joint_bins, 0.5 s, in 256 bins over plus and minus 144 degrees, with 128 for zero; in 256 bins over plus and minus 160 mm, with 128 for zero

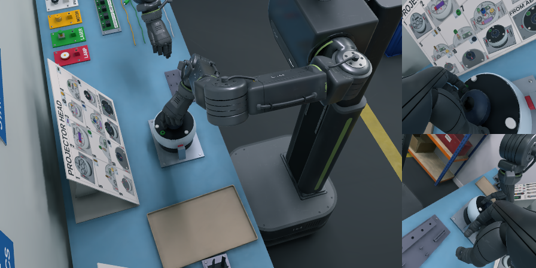R joints 95 65 -109 107 124 -60 -74, 429 -221 167, 0 0 -100, -18 98 0, 9, tips 12 24 104, 12 55 106, 5 37 62, -8 34 55, -18 33 50. L joints 99 8 -123 109 58 -80 135, 461 6 107, -1 -1 -100, -91 -40 2, 40, tips 13 -3 104, 12 -75 105, 5 -37 62, -8 -34 53, -18 -32 48. Torso joints 755. Base. Camera 598 774 1202, -15 -53 -83, -96 28 0

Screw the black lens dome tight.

128 128 128 128 128 128 128 29 128 128 128 128 128 128 128 128 128 128 128 128 128 128 128 134 111 118 106 170 127 154 108 129 125 128 129 133 128 128 128 128 128 128 129 128 127 129 129 128 128 128
